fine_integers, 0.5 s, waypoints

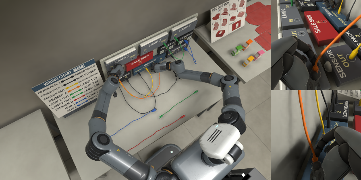R 710 -307 42, 78 -17 -61, 21 98 -1, 0, tips 16 33 107, 25 55 109, 6 45 63, -14 43 57. L 746 23 256, 79 4 -61, -3 100 3, 0, tips 14 -35 107, 25 -55 110, 6 -45 64, -14 -42 56. Base. Camera 162 286 1279, 34 -26 -90, -60 -80 0
70978,-30684,4194,2232,22169,-1263,0,1576,3332,10718,2465,5490,10888,560,4469,6315,-1356,4304,5695,74565,2269,25594,-152,22247,507,0,1393,-3473,10693,2466,-5523,10958,560,-4489,6370,-1353,-4248,5618,0,0,0

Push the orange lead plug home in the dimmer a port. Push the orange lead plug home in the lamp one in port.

71708,-30840,4255,4269,21970,2777,21,2176,5730,9396,2368,3228,9093,560,4471,6305,-1348,4312,5697,75107,2029,25530,-2162,22369,-3542,26,2159,-5764,9386,2267,-3227,9046,560,-4491,6361,-1330,-4176,5686,-17,0,0
